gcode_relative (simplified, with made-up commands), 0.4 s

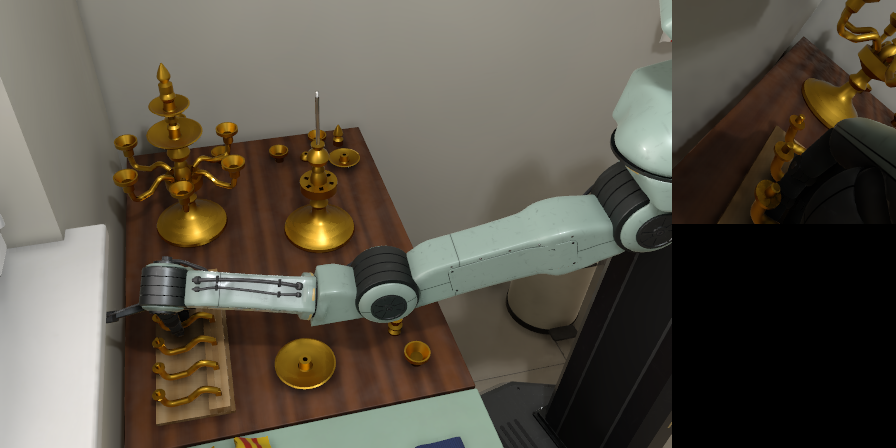R 752 -358 32, -3 1 -100, -24 -97 -1, 6, tips 20 43 148, 31 68 150, 8 68 150, -14 52 67. Base. Camera 818 476 1009, -32 -66 -68, -90 43 0

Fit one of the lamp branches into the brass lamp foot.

G91 G1 X-0.4 Y-0.3 Z12.8 A0.0 B0.0 C0.0 S0.0
